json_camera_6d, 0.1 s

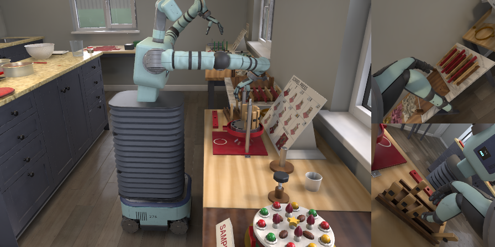R 314 -141 1616, 2 92 38, -100 4 -4, 30, tips 13 18 105, 18 60 105, 4 61 105. L 193 -607 1962, 2 92 39, -100 -1 7, 81, tips 13 10 103, 18 -89 104, 3 -90 105. Base. Camera 629, -2 -92 -39
{"right": {"position": [0.314, -0.141, 1.616], "rotation": [0.049, 0.382, -0.923, -0.999, 0.040, -0.036], "gripper": 0.030, "thumb": [0.013, 0.018, 0.105], "index": [0.018, 0.060, 0.105], "middle": [0.004, 0.061, 0.105]}, "left": {"position": [0.193, -0.607, 1.962], "rotation": [-0.065, 0.387, -0.920, -0.998, -0.007, 0.068], "gripper": 0.081, "thumb": [0.013, 0.010, 0.103], "index": [0.018, -0.089, 0.104], "middle": [0.003, -0.090, 0.105]}, "base": [0.000, 0.000, 0.000]}

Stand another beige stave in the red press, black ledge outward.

{"right": {"position": [0.313, -0.130, 1.620], "rotation": [0.049, 0.382, -0.923, -0.999, 0.041, -0.037], "gripper": 0.018, "thumb": [0.013, 0.025, 0.105], "index": [0.018, 0.055, 0.105], "middle": [0.004, 0.056, 0.105]}, "left": {"position": [0.193, -0.607, 1.962], "rotation": [-0.065, 0.387, -0.920, -0.998, -0.008, 0.067], "gripper": 0.081, "thumb": [0.013, 0.010, 0.103], "index": [0.018, -0.089, 0.104], "middle": [0.003, -0.090, 0.105]}, "base": [0.000, 0.000, 0.000]}
